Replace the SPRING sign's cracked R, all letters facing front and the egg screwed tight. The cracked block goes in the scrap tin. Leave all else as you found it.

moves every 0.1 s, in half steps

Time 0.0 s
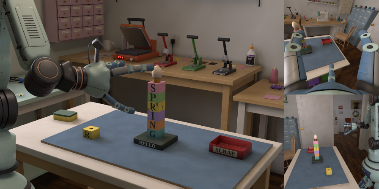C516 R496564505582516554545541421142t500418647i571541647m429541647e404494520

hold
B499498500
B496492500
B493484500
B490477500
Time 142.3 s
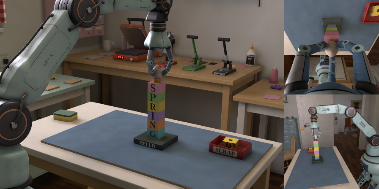C516 R515577597499600500542500409031t500477647i521511646m480512646e455519536

R501500498501566498500
R501498498500570500500
R503498499498538499500
hold
Ri473489485m525481483
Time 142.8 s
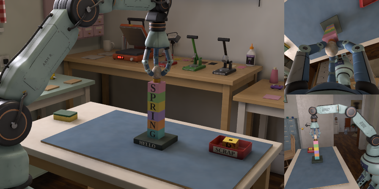C516 R515577597500600500503500400031t500477647i522510646m481513646e454519536

hold
Rt500512495i485494494m513489493
Rt500499500i500499500m501500500
Rt500498500i502501500m499501500
Rt500496500i504502500m497502500
R500500500t500491500i509506500m492505500
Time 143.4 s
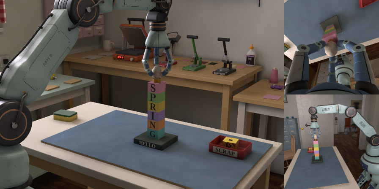C516 R516577597501600500503500400039t500472647i525512646m477515647e454519536

Rt500486499i510507500m487507499
Rt500491499i507506500m490504499
Rt500496500m495502500
Rm499500500
hold
R500482500
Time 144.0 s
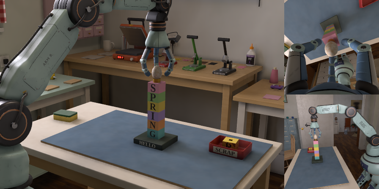C516 R516577597501600500503500400060t500462647i533519646m467520646e454519536

R500446500
R494432484507500497500
R481446455518500490500
R471466430528500482500
R467486417530500479500
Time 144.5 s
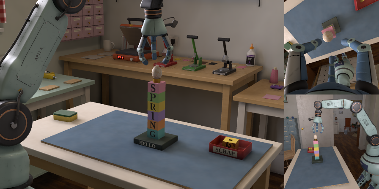C516 R512564589508599512503512401060t500462647i533519646m467520646e443506523

R467500417530500479500
R467506417530500479500
R468506423527500479500
R472504432522500483500
R482504453516500489500
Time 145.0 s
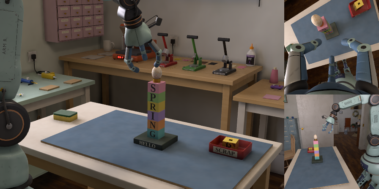C516 R504564568527588538509537408060t500462647i533519646m467520646e415494499

R493504481
hold
hold
hold
hold
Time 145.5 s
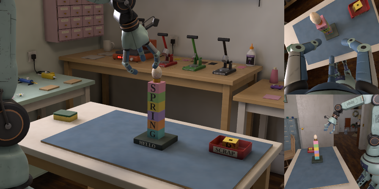C516 R503565566528587541509540409060t500462647i533519646m467520646e412494497

hold
hold
hold
hold
hold
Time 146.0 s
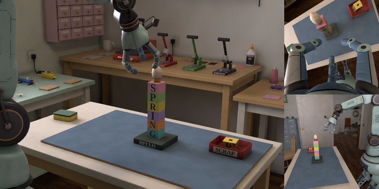C516 R503565566528587541509540409060t500462647i533519646m467520646e412494497

hold
hold
hold
hold
hold
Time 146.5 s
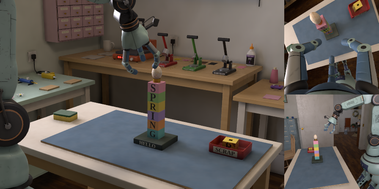C516 R503565566528587541509540409060t500462647i533519646m467520646e413494497

done
